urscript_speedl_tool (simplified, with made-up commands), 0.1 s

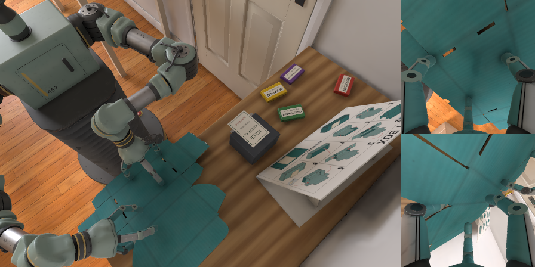R -209 717 60, 69 65 31, 29 -64 71, 74, tips 0 -45 147, 39 22 147, -39 22 147. L -227 790 245, 26 92 -30, 62 -40 -67, 132, tips 0 75 147, 61 -40 147, -64 -37 147. Base. Camera 804, -7 90 43, 100 7 0

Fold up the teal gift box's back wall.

right: speedl(in_tool([0.019, -0.011, 0.008, -0.03, 0.07, -0.28]), a=5)
right: rq_move(122)
right: set_thumb([0.000, 0.000, 0.000])
right: set_index([0.000, 0.000, 0.000])
right: set_middle([0.000, 0.000, 0.000])
left: speedl(in_tool([-0.001, 0.003, 0.001, 0.51, 0.03, 0.03]), a=5)
left: rq_move(45)
left: set_thumb([0.000, 0.000, 0.000])
left: set_index([0.009, 0.010, -0.004])
left: set_middle([0.000, 0.000, 0.000])
set_base([0.000, 0.000, 0.00])
